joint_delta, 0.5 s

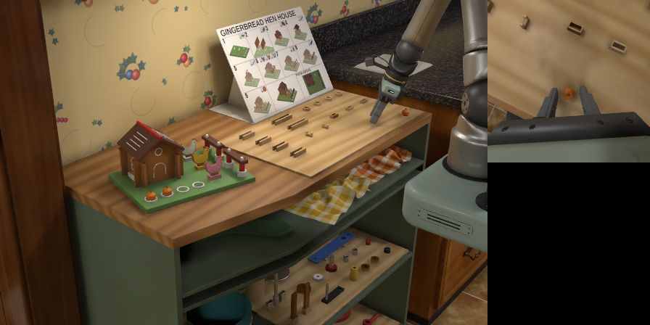R joints 49 30 14 124 36 23 -101, 446 -207 28, 32 19 -93, 51 -86 0, 38. Torso joints 533. Base. Camera -483 1436 748, 60 -68 -43, -75 -66 -1

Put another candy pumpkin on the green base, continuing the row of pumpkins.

R497493497500497507506476 B500500500
